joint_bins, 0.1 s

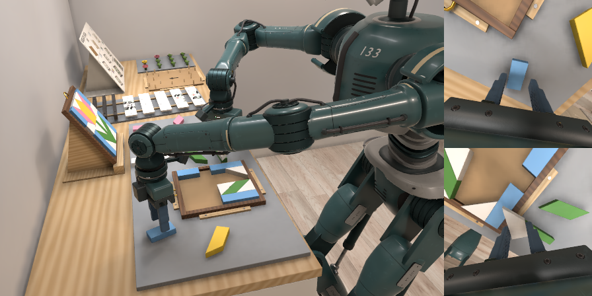R joints 87 54 -99 116 -97 81 12, 400 -217 75, 0 0 -100, 78 -63 0, 30. L joints 85 -1 -104 33 -81 79 -128, 615 62 56, 0 1 -100, -32 95 1, 42. Torso joints 374. Base. Camera 604 845 645, -16 -87 -47, -98 21 -6

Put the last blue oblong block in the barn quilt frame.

127 117 129 114 129 127 95 0 128 128 128 128 128 128 128 98 128 128 128 128
